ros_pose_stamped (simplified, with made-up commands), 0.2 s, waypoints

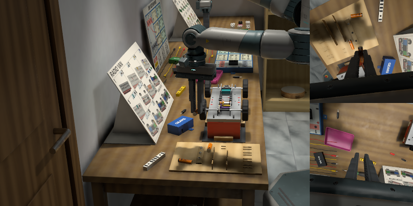R 488 -324 268, 0 0 -100, 35 94 0, 16. L 706 298 155, 1 0 -100, 82 -57 1, 13. Base. Camera 1076 1739 760, -14 -92 -36, -98 18 -6
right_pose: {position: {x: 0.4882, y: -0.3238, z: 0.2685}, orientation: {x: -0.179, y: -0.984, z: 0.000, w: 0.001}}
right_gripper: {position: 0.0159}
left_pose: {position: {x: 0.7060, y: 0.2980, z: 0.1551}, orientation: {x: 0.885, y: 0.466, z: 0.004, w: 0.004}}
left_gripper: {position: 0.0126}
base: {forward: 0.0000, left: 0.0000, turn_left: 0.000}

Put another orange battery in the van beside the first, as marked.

right_pose: {position: {x: 0.4882, y: -0.3237, z: 0.2681}, orientation: {x: -0.179, y: -0.984, z: 0.000, w: 0.001}}
left_pose: {position: {x: 0.6675, y: 0.2521, z: 0.1778}, orientation: {x: 0.770, y: 0.638, z: 0.000, w: 0.001}}
left_gripper: {position: 0.0000}
base: {forward: -0.0001, left: 0.0001, turn_left: 0.000}
